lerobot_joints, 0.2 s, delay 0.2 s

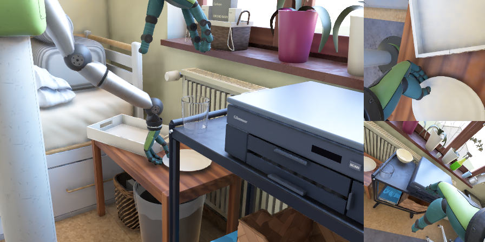R joints 33 115 -47 139 70 -35 42, 361 -380 1037, 0 0 -100, 99 12 0, 96, tips 15 -12 123, 21 106 124, 4 106 125, -13 107 122, -28 104 102. L joints 22 1 -5 34 4 -55 159, 503 214 505, 57 -24 -79, 73 -30 62, 18, tips 15 -30 125, 21 -64 125, 4 -62 125, -12 -65 122, -27 -67 110. Camera 165 -1038 1130, 29 89 -34, 95 -31 1
{"right_j1.pos": 33.1, "right_j2.pos": 114.7, "right_j3.pos": -47.5, "right_j4.pos": 138.7, "right_j5.pos": 69.7, "right_j6.pos": -35.4, "right_j7.pos": 41.6, "right_grip.pos": 100, "right_thumb_x.pos": 15.0, "right_thumb_y.pos": -12.1, "right_thumb_z.pos": 123.1, "right_index_x.pos": 21.1, "right_index_y.pos": 105.7, "right_index_z.pos": 124.2, "right_middle_x.pos": 4.0, "right_middle_y.pos": 106.3, "right_middle_z.pos": 125.3, "right_ring_x.pos": -12.5, "right_ring_y.pos": 106.7, "right_ring_z.pos": 121.6, "right_little_x.pos": -28.1, "right_little_y.pos": 104.4, "right_little_z.pos": 102.2, "left_j1.pos": 22.0, "left_j2.pos": 0.6, "left_j3.pos": -4.8, "left_j4.pos": 34.3, "left_j5.pos": 3.7, "left_j6.pos": -55.3, "left_j7.pos": 159.3, "left_grip.pos": 19, "left_thumb_x.pos": 15.0, "left_thumb_y.pos": -29.9, "left_thumb_z.pos": 124.6, "left_index_x.pos": 21.1, "left_index_y.pos": -63.9, "left_index_z.pos": 125.5, "left_middle_x.pos": 4.1, "left_middle_y.pos": -62.4, "left_middle_z.pos": 124.6, "left_ring_x.pos": -12.4, "left_ring_y.pos": -65.5, "left_ring_z.pos": 121.5, "left_little_x.pos": -27.4, "left_little_y.pos": -67.5, "left_little_z.pos": 109.6}

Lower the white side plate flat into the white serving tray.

{"right_j1.pos": 33.0, "right_j2.pos": 114.6, "right_j3.pos": -47.4, "right_j4.pos": 138.7, "right_j5.pos": 69.7, "right_j6.pos": -35.5, "right_j7.pos": 41.5, "right_grip.pos": 100, "right_thumb_x.pos": 14.9, "right_thumb_y.pos": -12.0, "right_thumb_z.pos": 123.1, "right_index_x.pos": 21.1, "right_index_y.pos": 105.6, "right_index_z.pos": 124.3, "right_middle_x.pos": 3.9, "right_middle_y.pos": 106.3, "right_middle_z.pos": 125.3, "right_ring_x.pos": -12.6, "right_ring_y.pos": 106.7, "right_ring_z.pos": 121.6, "right_little_x.pos": -28.2, "right_little_y.pos": 104.3, "right_little_z.pos": 102.2, "left_j1.pos": 24.9, "left_j2.pos": 0.1, "left_j3.pos": -4.8, "left_j4.pos": 29.3, "left_j5.pos": 3.5, "left_j6.pos": -53.0, "left_j7.pos": 159.6, "left_grip.pos": 22, "left_thumb_x.pos": 15.1, "left_thumb_y.pos": -29.0, "left_thumb_z.pos": 124.8, "left_index_x.pos": 21.1, "left_index_y.pos": -64.4, "left_index_z.pos": 125.5, "left_middle_x.pos": 4.1, "left_middle_y.pos": -65.4, "left_middle_z.pos": 125.6, "left_ring_x.pos": -12.4, "left_ring_y.pos": -65.4, "left_ring_z.pos": 121.5, "left_little_x.pos": -27.3, "left_little_y.pos": -67.3, "left_little_z.pos": 109.6}
